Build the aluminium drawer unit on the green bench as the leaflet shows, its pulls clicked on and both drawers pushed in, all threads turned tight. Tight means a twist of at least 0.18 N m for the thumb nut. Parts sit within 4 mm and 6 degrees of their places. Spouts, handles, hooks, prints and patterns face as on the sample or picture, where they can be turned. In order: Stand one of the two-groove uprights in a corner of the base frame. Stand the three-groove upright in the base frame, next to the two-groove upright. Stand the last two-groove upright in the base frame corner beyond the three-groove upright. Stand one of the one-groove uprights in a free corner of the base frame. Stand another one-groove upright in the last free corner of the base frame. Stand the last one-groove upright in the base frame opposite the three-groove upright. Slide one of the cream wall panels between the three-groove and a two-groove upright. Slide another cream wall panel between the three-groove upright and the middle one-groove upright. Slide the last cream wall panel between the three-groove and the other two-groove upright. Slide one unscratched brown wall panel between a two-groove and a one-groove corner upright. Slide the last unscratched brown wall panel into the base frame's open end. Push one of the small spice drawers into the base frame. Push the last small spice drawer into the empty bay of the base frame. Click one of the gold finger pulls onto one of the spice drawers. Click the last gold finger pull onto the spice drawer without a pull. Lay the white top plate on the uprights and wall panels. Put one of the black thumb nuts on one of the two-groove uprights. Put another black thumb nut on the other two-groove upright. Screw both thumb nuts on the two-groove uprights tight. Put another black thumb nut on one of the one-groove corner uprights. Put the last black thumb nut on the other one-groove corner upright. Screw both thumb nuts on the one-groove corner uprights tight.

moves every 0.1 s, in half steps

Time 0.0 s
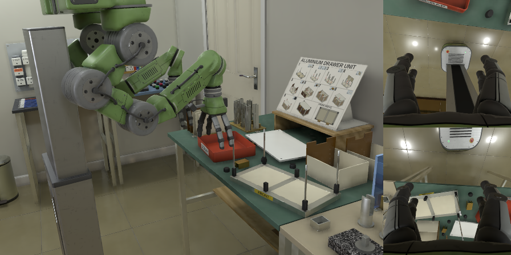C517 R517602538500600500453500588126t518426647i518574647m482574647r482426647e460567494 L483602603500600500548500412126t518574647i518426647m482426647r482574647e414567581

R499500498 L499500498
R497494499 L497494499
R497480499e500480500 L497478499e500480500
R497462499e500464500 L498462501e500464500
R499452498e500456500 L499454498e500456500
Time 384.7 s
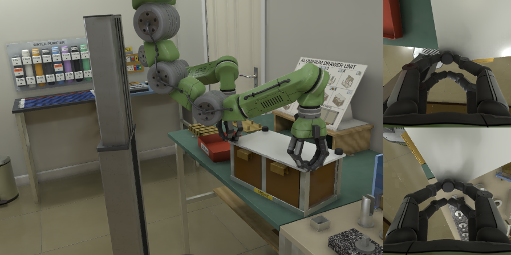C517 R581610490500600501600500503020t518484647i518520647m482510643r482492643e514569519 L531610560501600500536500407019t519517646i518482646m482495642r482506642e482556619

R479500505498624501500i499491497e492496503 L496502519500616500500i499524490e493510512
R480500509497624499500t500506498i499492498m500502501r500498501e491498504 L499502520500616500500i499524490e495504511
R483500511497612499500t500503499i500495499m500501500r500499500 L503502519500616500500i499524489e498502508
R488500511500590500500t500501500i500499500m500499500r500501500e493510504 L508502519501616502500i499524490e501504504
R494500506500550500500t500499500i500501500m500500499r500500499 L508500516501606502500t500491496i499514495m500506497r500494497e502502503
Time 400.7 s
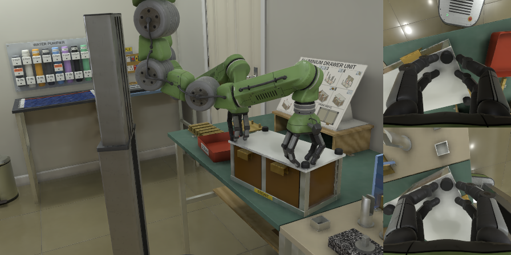C517 R581609500500600500402500482033t518476647i518524647m482524647r482476646e508559524 L540609563500600500482500598032t519524647i518476646m482477646r482524647e488572615

R481500493500384500500 L490500517500384500500
R483500490500384500500 L486502515500384500500
R487500487500386500500 L482502512500386500500
R491500487500396500500t500501500i500498500m500498500r500501500 L481502508500396500500t500498500i500502500m500501500r500498500
R497500488499416498500t500507498i500490497m500489497r500509498 L486500505500416500500t500493498i500509498m500508498r500491497
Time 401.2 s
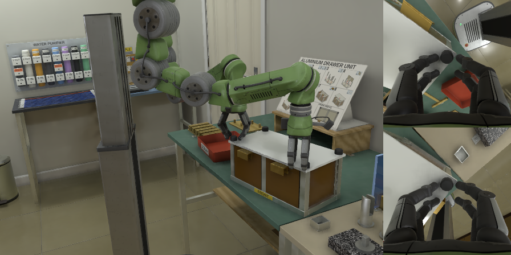C517 R577610496500600500472500404032t518476647i518524647m482524647r482476646e505555523 L536610566500600500404500528032t519524647i518476646m482477646r482524647e486575617

R497498492499444498500t500501500i500498500m500498500r500501500 L489500502500444500500t500498500i500502500m500502500r500497500
R498498497500472500500t500507498i500490497m500490497r500510497 L494500502500474500500m500499501r500501501
Rt500498501i500503501m500504501r500497501 Lt500503501i500497501
Lt500501500r500502500
Ri500504501 Li500499500
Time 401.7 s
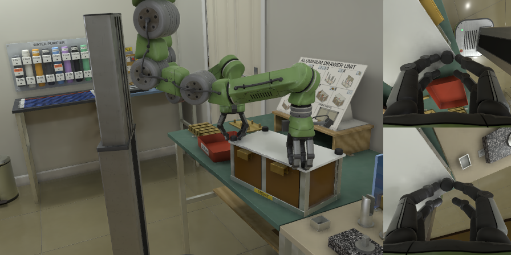C517 R577610495500600500498500400027t518478646i518521646m482519646r482480646e505553523 L535610567500600500400500503029t519522647i518478647m482478647r482522647e485575618

R498498504497512499500t501500500i500501500m500501500r500500501 L499498503500510500500t500495500i500505500m500505500r500495500
R498498508497532499500t500513496i500482494m500482494r500518494 L504498502500534500500t500492498i500512497m500512497r500488497e501484502
R499498513500560500500t500502500i500499500m500499500r500501500 L510498500498566501500t500499500i500501500m500502500r500499500
R501498516500590500500t500501500i500498500m500499500r500502500 L512498497498596501500t500496499i500506499m500505499r500496499e506472498
R507498517500608500500t500514495i500479492m500486494r500515494 L514498493499616498500t500487495i500518493m500514494r500486494e508474494
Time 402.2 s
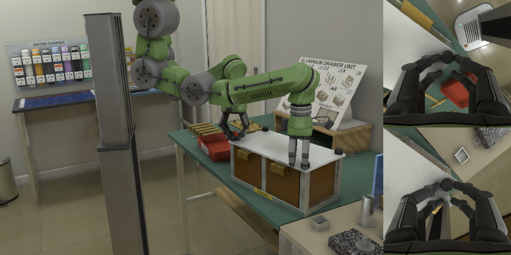C517 R578610497500600500459500409023t518480646i518520646m482515645r482484645e505555524 L537610566499600500410499544023t519519646i518481647m482484646r482516646e486572618

R508498516499614498500t500525488i500464481m500468483r500533482 L512498489499624498500t500479491i500528486m500526487r500474487e509476492
R512496514499616498500t500525487i500464480m500471483r500530482 L510498486499624498500t500483493i500525489m500518491r500482491e509478489
R514496510499616498500t500523490i500468484m500481490r500519490 L506496484500624500500t499486495i500521492m500508497r500492497
R516496506502616499500t500518493i500475489m500488495r500513494 L500496483500624500500t499489496i500516494m500504499r500496499
R517496503501616497500t501515495i500479492m500491497r500509497 L496496483499624498500t500491497i500514495m500501500r500499500
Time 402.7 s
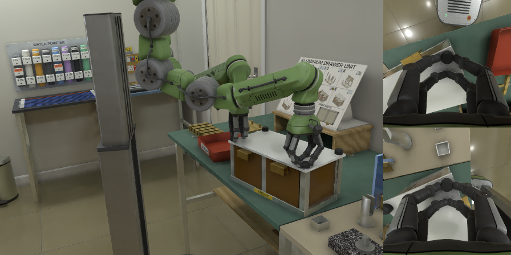C517 R581610500500600500401500488019t518483646i518517646m482506642r482495642e509559524 L540610562499600500499500600020t518517646i518482646m482494642r482506642e488566615

R516496499499616498500t501512496i500482493m500494498r500506498 L492498484499624498500t500493498i500511497m500498501r500502501
R514496495500616500500t500509497i500486495m500498499r500502499 L487498485500624500500t500495499i500508498m500496502r500504502
R513496491500616500500t500507498i500490497m500501501r500499501 L484498487500626500500t500496499i500507498m500495502r500505502
R511496488500616500500t500505498i500492497m500504501r500497501 L482498491500626500500t500497499i500505498m500495502r500505502
R507496486499616498500t500504499i500494498m500505502r500496502 L479498495500624500500i500504499m500496502r500504502
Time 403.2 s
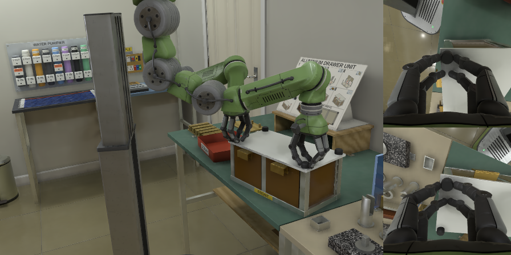C517 R586610498500600500439500579020t518482647i518519647m482508643r482493644e514562522 L538610558500600500589500545021t518518647i518481647m482489645r482511644e487561614

R503498486499616498500t500503499i500495499m500505502r500495502 L477498498500624500500t500497499i500504499m500497501r500503501
R500498486499616498500t500502500i500496499m500505502r500495502 L478498503498624501500t500498499i500503499m500497501r500503501e488476511
R496498483500616500500t500502499r500496501 L480498509500624500500e487480513
R492498484500616500500i499497499m500503501 L480498513500626500500
R490498485500616500500t500502499r500498500 L483498514500626500500
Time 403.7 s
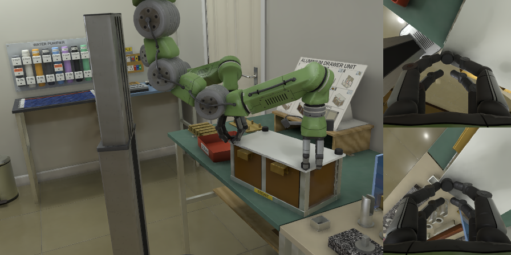C517 R586610494500600500527500596022t518481647i518519647m482514646r482487646e516565520 L533610558500600500586500449022t518519647i518481647m482485646r482515646e483557617

R487498487500616500500i499497499 L485498517500624500500t500495498i500505498m500502499r500498499
R484496491499616498500t501503499i499494498m500498499r500501499e501506494 L489498519499624498500t500494498i500506498m500503499r500497499e488494515
R481496493499616498500t501505499i499492498m500496499r500504499e490512500 L493498522500624500500i500507498m500504499r500496499e490498514
R479498497499616498500t500506498i499491497m500495498r500505498e494506499 L498498523500624500500t500493497i500509497m500505498r500495498e495506511
R478498500502616499500i499491497e496500501 L503498522500626500500t500494498i500508498m500503499r500497499e497506509
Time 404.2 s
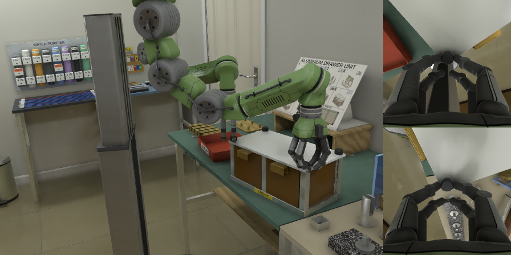C517 R583610490500600499599500515021t519482647i518519647m482512645r482489645e514568519 L531610563500600500482500402021t519519647i518482646m482489645r482511645e481556621

R479496505502616499500t500504499i499493498m500499500r500501500 L506498520500626500500i500506499m500500499r500499500e499502506
R481496508499616498500t500503499i499494498m500502501r500498501e494508502 L508498516500614500500t500497499i500503499m500499500r500501500e501500504
R482498512500616500500i499495499m500503501r500497502e495502503 L508498512500590500500t500499500i500501500e503502501
R485498513500604500500t500502499i500498499m500501500r500499500 L504498507499550498500t500501500i500499500m500499501r500502500
R489498512499584498500t500501500i500499500m500499499r500501499 L497496502499498498500t500502500i500499500m500498501r500502501
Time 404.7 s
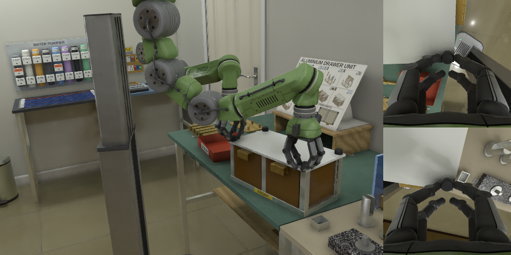C517 R578610492500600500566500425022t518481647i518519647m482512645r482488645e510570520 L533610566500600500414500450023t519520647i518481647m482489644r482511644e481556622

R494496509499546498500t500499500i500501500m500499499r500501499 L490494500500448500500t500502499i500498499m500497500r500503500
R499494503500494500500t500499500i500502500m500501500r500499500 L487496492500412500500t500503499i500497499m500496500r500504500
R504494495500446500500t500498500i500502500m500502500r500498500 L488498486500392500500t500504500i500495500m500491501r500509501
R508496490500412500500t500497500i500502500m500503501r500497500 L490500485500384500500i500497500m500490501r500509501
R510496491500392500500t500495500i500504500m500509501r500491501 L494498485500384500500t500501500m500492501r500508501
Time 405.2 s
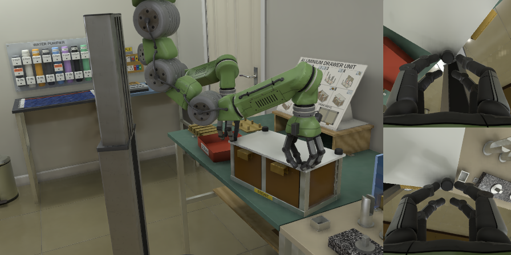C517 R579609492500600499576499434027t518479647i518522647m482513645r482488644e511569520 L531609563500600500470500404032t519524646i518476647m482481645r482519645e481560621

R513498494500384500500t500497500i500502500m500509502r500490502 L497498485500384500500m500495501r500505501
R515498497500384500500m500508502r500491502 L500498483500384500500
R516498502498384501500m500505501 L504500485500384500500
R516496506498384501500 L508500487498384501500
R516498509500384500500r500498500 L510500491498384501500
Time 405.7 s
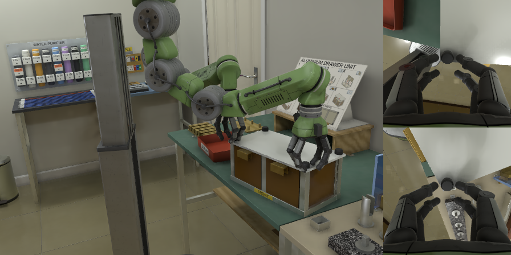C517 R583609491500600499595500531032t518476647i518524647m482523647r482477646e514565519 L532609559500600500567500426032t519524646i518476646m482476646r482524646e484564617

R513498513500384500500e513498501 L512498492500384500500e509508492
R510498515500386500500 L514498495500384500500
R507498517500386500500 L516498499500384500500
R503496519500384500500 L517498503500384500500
R499498520500384500500 L514498507500386500500
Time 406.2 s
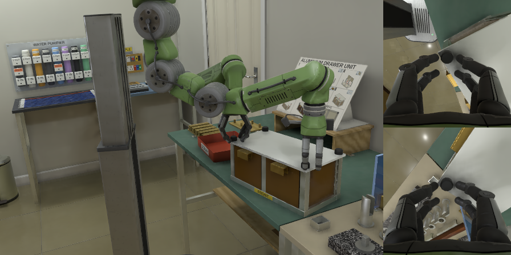C517 R586609494500600500522500598032t518476647i518524647m482524647r482476646e515563520 L536609558500600500598500520032t519524646i518476646m482476646r482524646e487567614

R496498519500384500500 L514498510500384500500
R493498519500384500500 L511498512500384500500
R491496518500384500500 L510500515500384500500e506506501
R487498516500384500500 L507500517500386500500e502500506
R483498514500384500500 L502498521500386500500e497496509
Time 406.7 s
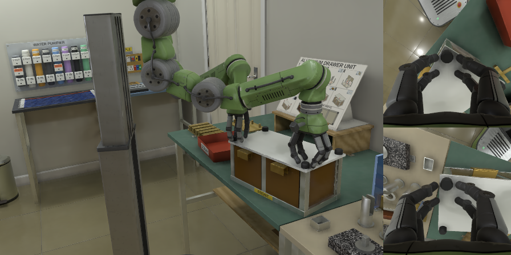C517 R585609498500600500435500576032t518476647i518524647m482524647r482476646e513559522 L540609560500600500542500591032t519524646i518476646m482476646r482524646e489570614

R481500511500384500500 L497500521500384500500e495500511
R481498508499384498500 L495500521500384500500e493500512
R481498503499386498500 L493500519500384500500e491500511
R480498499498386501500 L490500517500384500500e491502511
R479498495498384501500e488496501 L486500515500384500500e489504512
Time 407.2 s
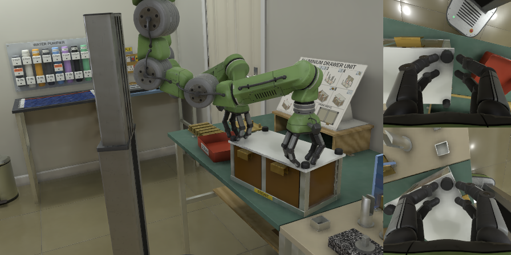C517 R581609499500600499404500473032t518476647i518524647m482524647r482476646e508556524 L539609565500600500436500577032t519524646i518476646m482476646r482524646e486570617

R483500492500384500500 L482502512500384500500e490510509
R485500488500384500500 L482502510500394500500i500501500m500501500
R487500487498384501500 L486500505500416500500t500495499i500509498m500509498r500492498
R491500487498394501500t500502499i500497499m500498500r500501500 L490498500500446500500t500499500i500501500m500501500r500499500
R495500489500416500500t500506498i500492497m500493498r500507498 L493500500500474500500t500496499i500506499m500506499r500494499
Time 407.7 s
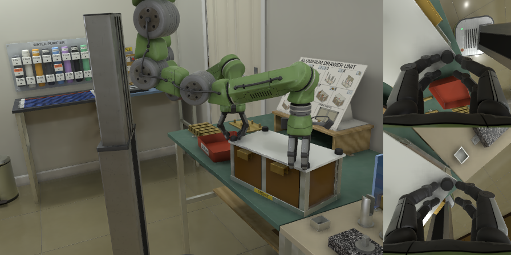C517 R577609496500600499472499404031t518476647i518524647m482524647r482476646e505554524 L536610566500600500400500506026t519522646i518480646m482481646r482520645e485573618

R497500492500446500500t500502500i500498500m500499500r500501500 L497500502t500501501i500498501m500497501r500502501
R499498498500474500500i500501501r500500501 Lr500502501
Rt500498501i500503501 Li500497501
Ri500501500
R497498502 Li500499500
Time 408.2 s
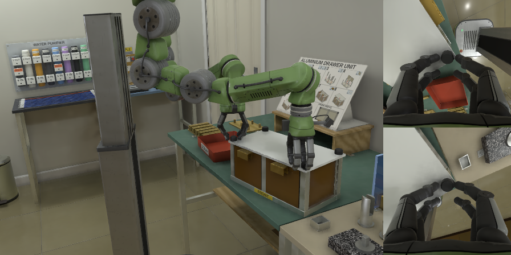C517 R578609495500600500497500400028t518478647i518522647m482522647r482477647e505553523 L535610567500600500400500502029t519523647i518478647m482478646r482522646e484573618

R497498502500512500500t500505500i500495500m500495500r500505500 L499498503500512500500t500495500i500505500m500504500r500496500
R496498505500534500500t500509497i500489497m500489497r500512496 L504498502500534500500t500492498i500512496m500511497r500489497
R498498511500564500500t500502500i500499500m500499500r500502500 L507500500500564500500t500499500i500502500m500501500r500499500
R501500516500596500500t500503499i500497499m500498499r500503499 L512500497500596500500t500498499i500504499m500501500r500499500
R507498517500616500500t500512496i500485495m500488496r500512496 L514498493500616500500t500490497i500514496m500510497r500490497
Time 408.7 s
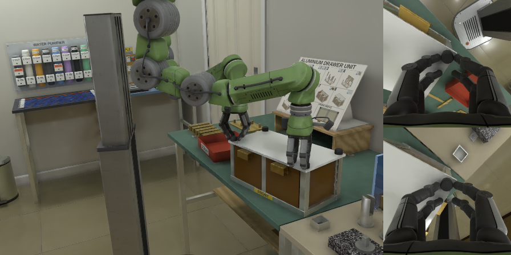C517 R578610497500600500447500415023t518480647i518519646m482517645r482484646e505555524 L538610566500600500415500553023t519519646i518481647m482483646r482517646e485571618

R511498517500624500500t500520492i500474488m500476489r500524489 L511498488500624500500t500482493i500525489m500522490r500478490
R513498513500624500500t500521491i500473487m500478489r500522489 L507498486499626498500t500480491i500529486m500524488r500476488
R516498509500626500500t500516494i500478491m500491496r500509496 L505498482497626499500t500484493i500524489m500511495r500489495e506476494
R516498506499626498500t500512495i500483494m500496499r500504499 L500498483498624501500t500487495i500521492m500506498r500494498
R516496502499624498500t500509496i500487495m500499500r500501500 L495496482500624500500t499489497i500517494m500503500r500497500
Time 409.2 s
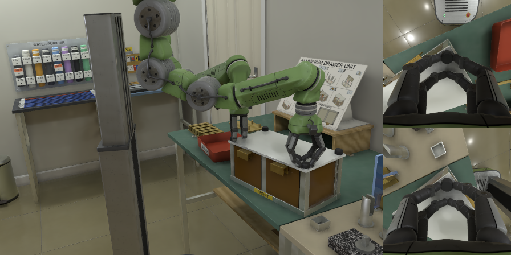C517 R582610500500600500401500510020t518482646i518518646m482506642r482494642e509559523 L540610562499600500510500600019t519517646i518482646m482494642r482506642e487566615

R515496497500624500500t501507498i500489497m500502501r500498501 L490496482499624498500t499491497i500515495m500501500r500499500
R514498493500624500500t501506498i500492497m500504501r500496501 L487498485499624498500t500493498i500512496m500499501r500501501
R512498489499626498500i500493498m500504501r500496501 L485498488500626500500t500494498i500509497m500497501r500504501
R507498486499626498500t500506498m500503501r500497501 L482498491500626500500t500495499i500507498m500495502r500505502
R503498483500626500500i500491498m500501501r500500501 L479498495500624500500t500496499i500506498m500494502r500506502
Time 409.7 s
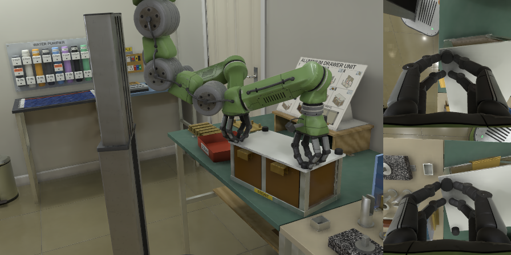C517 R586610497500600500455500589021t519481647i518519646m482510643r482490643e514562522 L538610558500600500589500545021t518518647i518481647m482491644r482510644e487561614

R500498483500624500500t500508497i500489496m500497499r500503499 L477498498500624500500t500497499i500505499m500495502r500505502e488478508
R496498483500624500500i500488496 L476498504500624500500m500496501r500504501e488476511
R492496484500624500500i500489496m500498499r500502499 L477498508500624500500t500497499i500504499m500497501r500503501e487478513
R487496485499624498500t500507498i500490497m500501501r500499501 L479498512500626500500t500497499
R484498487499624498500i500491497 L484500516500626500500i500503499
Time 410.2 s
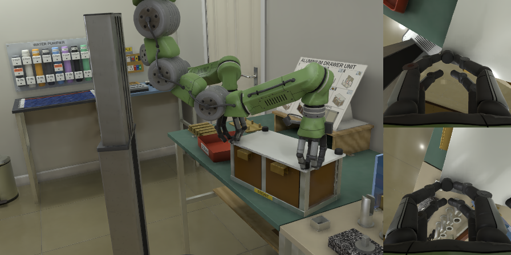C517 R585610492500600500569500573021t518482646i518519646m482509643r482492643e515565519 L532610558500600500572500431022t518519647i518481647m482485646r482515646e483556617

R482496491500626500500t500506498m500502501r500498501 L486498519500624500500e488494515
R479496495500626500500t500505498i500492497m500502500r500498500e501510497 L490498521500624500500e490502514
R479498497500624500500t500503499i500493498m500504501r500496501e497502499 L495498521500624500500i500504499e492504513
R478498503500624500500i500494498e494498499 L497498521500626500500t500496499m500501500r500499500e493502512
R478498507500624500500t500505498i500491497m500500501r500499500e492502503 L503500522500626500500i499505499e495506511
